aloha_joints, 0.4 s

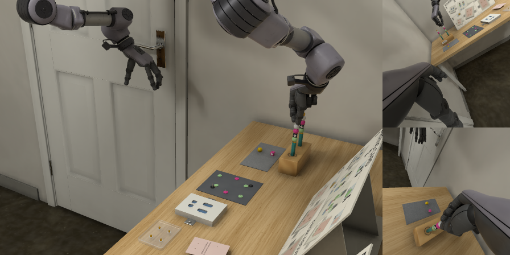R joints -28 56 102 86 -49 -66, 297 -437 168, -1 -1 -100, 53 85 -2, 0, tips 14 39 125, 21 54 125, 5 55 125, -12 42 57, -28 39 52. L joints -43 -6 125 32 -68 -73, 160 155 136, 0 -1 -100, -50 86 0, 96, tips 15 12 123, 26 -105 124, 5 -106 125, -16 -106 122, -40 -102 103. Torso joints 687. Base. Camera -699 -1166 699, 58 70 -42, 77 -64 1
[-0.755, -0.100, 2.190, 0.551, -1.183, -1.267, 1.00, 0.015, 0.012, 0.123, 0.026, -0.105, 0.124, 0.005, -0.106, 0.125, -0.016, -0.106, 0.122, -0.040, -0.102, 0.103, -0.482, 0.971, 1.782, 1.507, -0.859, -1.144, 0.00, 0.014, 0.039, 0.125, 0.021, 0.054, 0.125, 0.005, 0.055, 0.125, -0.012, 0.042, 0.057, -0.028, 0.039, 0.052, 0.687, 0.000, 0.000, 0.000]

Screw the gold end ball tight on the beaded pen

[-0.756, -0.101, 2.192, 0.548, -1.183, -1.268, 1.00, 0.015, 0.012, 0.123, 0.026, -0.105, 0.124, 0.005, -0.106, 0.125, -0.016, -0.106, 0.122, -0.040, -0.102, 0.103, -0.666, 0.908, 1.914, 0.970, -0.515, -0.333, 0.00, 0.014, 0.047, 0.122, 0.021, 0.051, 0.124, 0.005, 0.051, 0.123, -0.012, 0.042, 0.058, -0.027, 0.040, 0.053, 0.687, 0.000, 0.000, 0.000]
